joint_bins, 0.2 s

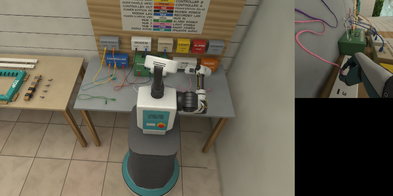R joints 26 24 88 65 -69 -108, 613 -272 917, 77 2 -64, -2 100 1, 5, tips 14 32 125, 16 60 126, 7 45 63, -11 43 56, -22 42 51. Torso joints 373. Base. Camera -654 20 2168, 60 2 -80, 6 -100 1

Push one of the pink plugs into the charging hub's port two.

130 125 126 125 130 127 0 128 128 128 128 128 128 128 128 128 128 128 128 128 128 128 128 128 128 128
